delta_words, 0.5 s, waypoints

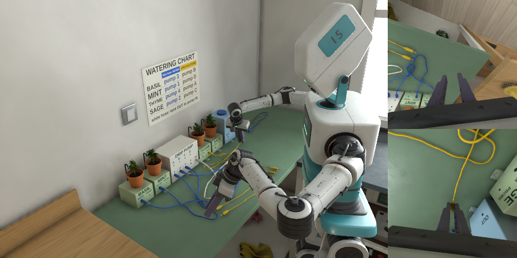R 225 910 1667, 20 91 36, -86 -1 50, 11. L 8 800 939, -46 88 8, -19 -1 -98, 31. Base. Camera 955, -3 44 90, 100 6 0

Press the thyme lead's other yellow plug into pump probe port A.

R left 72 up 33 near 82 tipaway 1 ccw 18 tipleft 2 close 11 L right 0 B500500500
